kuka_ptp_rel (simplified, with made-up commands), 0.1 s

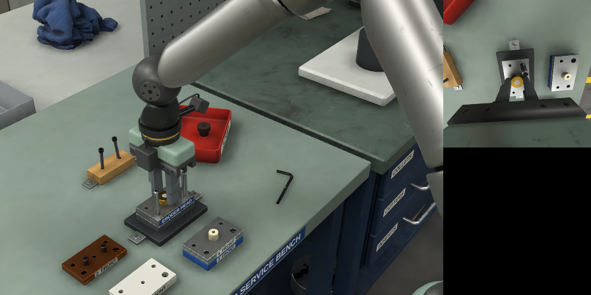R joints 27 44 39 99 -35 49 -62, 576 10 58, 0 0 -100, -100 0 0, 27. Torso joints 572. Camera -35 583 741, 53 -63 -58, -77 -64 0

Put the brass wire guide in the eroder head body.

PTP_REL {A1 -0.02, A2 0.04, A3 -0.01, A4 -0.06, A5 -0.01, A6 0.03, A7 -0.01}
GRIP(15.0)
